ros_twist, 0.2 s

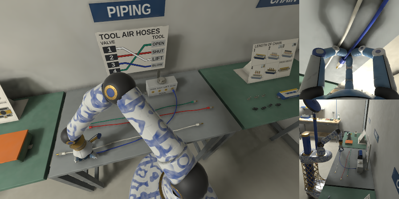R 326 393 850, 1 5 -100, -100 1 -1, 12, tips 0 -15 133, 12 7 133, -12 7 133. Base. Camera 15 132 1605, 63 -16 -76, -25 -97 0

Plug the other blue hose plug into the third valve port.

twist: {linear: {x: 0.000, y: 0.000, z: 0.000}, angular: {x: 0.00, y: 0.00, z: 0.00}}
gripper: {position: 0.000}
thumb: {thumb_x: 0.000, thumb_y: 0.013, thumb_z: 0.001}
index: {index_x: -0.012, index_y: -0.008, index_z: 0.001}
middle: {middle_x: 0.012, middle_y: -0.011, middle_z: 0.000}
cmd_vel: {linear: {x: 0.000, y: 0.000}, angular: {z: 0.00}}
